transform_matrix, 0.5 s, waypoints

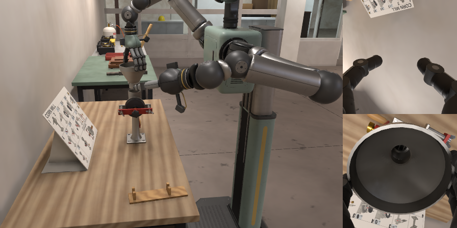R 488 -113 398, -2 -2 -100, -51 86 0, 124, tips 0 -71 146, 23 66 147, 0 71 147, -23 67 147. L 450 421 440, 72 -63 -29, 68 72 12, 46, tips 0 32 145, 23 -103 129, 0 -31 146, -23 -103 129. Base. Camera 485 1337 696, -12 -93 -36, -99 13 1
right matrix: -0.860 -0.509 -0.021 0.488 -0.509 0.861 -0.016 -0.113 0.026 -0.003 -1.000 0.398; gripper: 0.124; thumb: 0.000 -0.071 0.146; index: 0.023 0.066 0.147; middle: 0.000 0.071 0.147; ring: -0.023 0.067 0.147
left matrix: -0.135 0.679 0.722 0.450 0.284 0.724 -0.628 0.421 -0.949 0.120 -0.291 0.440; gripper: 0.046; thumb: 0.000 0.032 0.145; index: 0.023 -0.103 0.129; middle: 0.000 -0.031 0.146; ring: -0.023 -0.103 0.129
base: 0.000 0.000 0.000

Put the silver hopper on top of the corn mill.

right matrix: -0.860 -0.509 -0.017 0.489 -0.509 0.861 -0.013 -0.112 0.021 -0.002 -1.000 0.377; gripper: 0.109; thumb: 0.000 -0.032 0.150; index: 0.023 0.045 0.150; middle: 0.000 0.047 0.152; ring: -0.023 0.044 0.150
